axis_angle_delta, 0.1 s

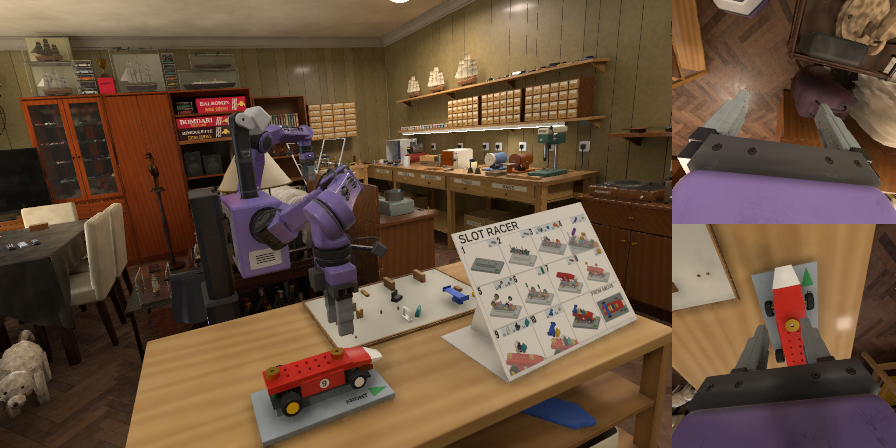R 63 -752 144, 0 0 -100, -2 -100 0, 46. L 416 404 288, 0 0 -100, 0 100 0, 94. Base. Camera -164 -1340 492, 36 90 -24, 91 -39 -9

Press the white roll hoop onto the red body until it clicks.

right position: 5.1 3.1 -0.3; rotation: 0.85 0.39 0.35 0.2
left position: 0.1 0.0 0.0; rotation: -0.61 0.80 -0.01 0.1
base: 0.0 0.0 0.0
